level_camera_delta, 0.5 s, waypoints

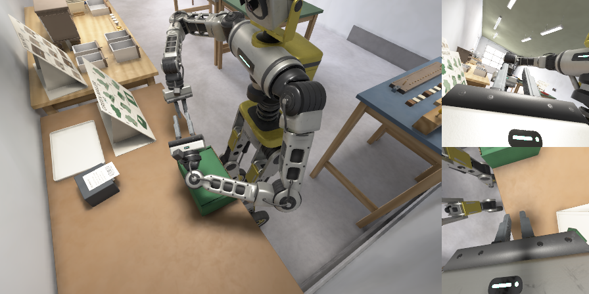R -149 654 696, 14 95 -27, -88 0 -47, 20. L -115 504 516, -25 -46 85, 97 -19 18, 30. Base. Camera 806, 2 79 62, 100 -3 0

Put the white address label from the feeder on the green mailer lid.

L459462505541512477500 B500500500
